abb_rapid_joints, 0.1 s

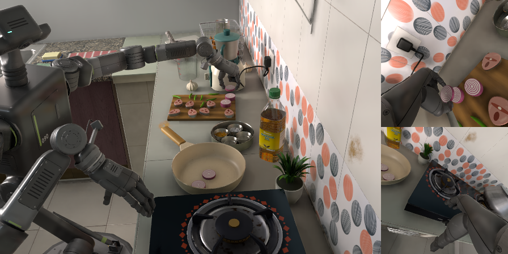R joints 69 59 -40 130 -118 101 -125, 434 -244 985, 0 0 -100, 100 0 0, 96, tips 15 -12 123, 21 106 124, 4 106 125, -13 107 122, -28 104 102. L joints 75 64 -59 55 75 -56 -19, 587 617 876, 1 20 -98, -100 4 0, 26, tips 15 -17 124, 15 -74 125, 7 -44 69, -10 -40 62, -21 -39 56. Torso joints 225. Base. Camera 763 -859 1631, -21 81 -54, 98 20 -7
T_ROB_R: MoveAbsJ [69.5,58.6,-40.4,130.4,-117.6,100.5,-124.5], vmax, fine, tool0;
T_ROB_R: g_MoveTo 96.0;
T_ROB_R: Set_thumb [14.9,-12.0,123.1];
T_ROB_R: Set_index [21.1,105.6,124.2];
T_ROB_R: Set_middle [3.9,106.3,125.3];
T_ROB_R: Set_ring [-12.6,106.7,121.6];
T_ROB_R: Set_little [-28.2,104.3,102.2];
T_ROB_L: MoveAbsJ [74.6,64.4,-58.5,54.9,75.3,-55.9,-18.6], vmax, fine, tool0;
T_ROB_L: g_MoveTo 26.2;
T_ROB_L: Set_thumb [14.8,-17.5,124.1];
T_ROB_L: Set_index [14.7,-73.8,125.5];
T_ROB_L: Set_middle [6.6,-43.6,69.4];
T_ROB_L: Set_ring [-10.1,-40.3,62.4];
T_ROB_L: Set_little [-21.5,-39.4,56.4];
Set_torso [225.1];
Set_base [0.0,0.0,0.0];

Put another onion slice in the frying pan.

T_ROB_R: MoveAbsJ [69.5,58.7,-40.3,130.5,-117.5,100.5,-124.5], vmax, fine, tool0;
T_ROB_L: MoveAbsJ [75.8,66.2,-62.7,62.7,71.8,-55.5,-8.1], vmax, fine, tool0;
T_ROB_L: g_MoveTo 11.3;
T_ROB_L: Set_thumb [14.9,-22.1,123.6];
T_ROB_L: Set_index [15.1,-69.5,125.0];
T_ROB_L: Set_middle [6.6,-43.6,70.0];
T_ROB_L: Set_ring [-10.2,-40.4,62.2];
T_ROB_L: Set_little [-21.2,-39.4,56.2];
Set_base [0.0,0.1,0.0];
